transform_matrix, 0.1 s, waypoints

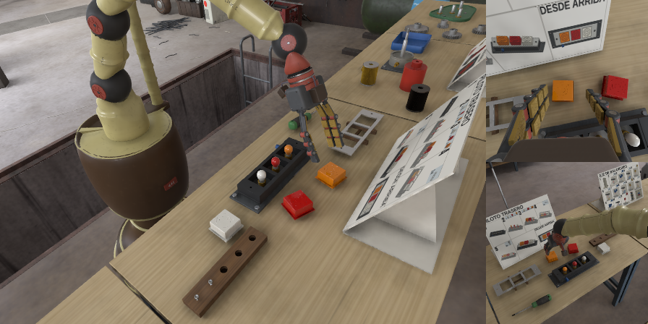R 739 150 107, 44 -8 -89, -17 -99 0, 74. Base. Camera 1005 -461 628, -51 56 -65, 78 62 -8
matrix: 0.881 -0.168 0.443 0.739 -0.150 -0.986 -0.077 0.150 0.449 0.001 -0.893 0.107; gripper: 0.074
base: 0.000 0.000 0.000

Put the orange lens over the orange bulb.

matrix: 0.873 -0.181 0.454 0.758 -0.163 -0.983 -0.081 0.159 0.461 -0.003 -0.888 0.086; gripper: 0.077
base: 0.000 0.001 0.000
